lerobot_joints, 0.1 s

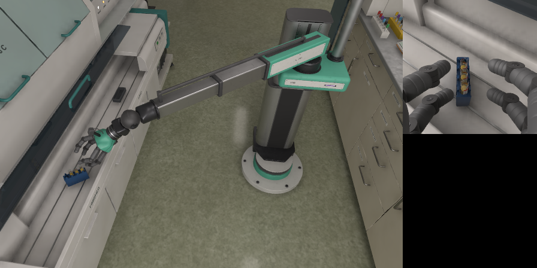R joints 50 229 263 -16 -32 100, 786 -924 122, 44 -74 -51, -81 -57 13, 40, tips 18 -28 147, 18 28 147, -18 27 146, -18 -27 147. Torso joints 784. Camera 1388 -372 990, -67 -9 -74, -14 99 0
{"j1.pos": 49.8, "j2.pos": 228.8, "j3.pos": 263.3, "j4.pos": -15.5, "j5.pos": -31.7, "j6.pos": 99.7, "grip.pos": 31, "thumb_x.pos": 18.4, "thumb_y.pos": -27.9, "thumb_z.pos": 146.8, "index_x.pos": 18.4, "index_y.pos": 27.6, "index_z.pos": 146.9, "middle_x.pos": -18.4, "middle_y.pos": 27.3, "middle_z.pos": 146.2, "ring_x.pos": -18.4, "ring_y.pos": -27.5, "ring_z.pos": 146.8, "t1.pos": 784.3}

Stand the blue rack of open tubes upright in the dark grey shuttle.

{"j1.pos": 50.5, "j2.pos": 234.2, "j3.pos": 268.6, "j4.pos": -7.8, "j5.pos": -32.2, "j6.pos": 97.2, "grip.pos": 32, "thumb_x.pos": 18.4, "thumb_y.pos": -27.8, "thumb_z.pos": 146.6, "index_x.pos": 18.4, "index_y.pos": 27.9, "index_z.pos": 147.0, "middle_x.pos": -18.4, "middle_y.pos": 27.6, "middle_z.pos": 146.2, "ring_x.pos": -18.4, "ring_y.pos": -27.6, "ring_z.pos": 146.8, "t1.pos": 784.3}
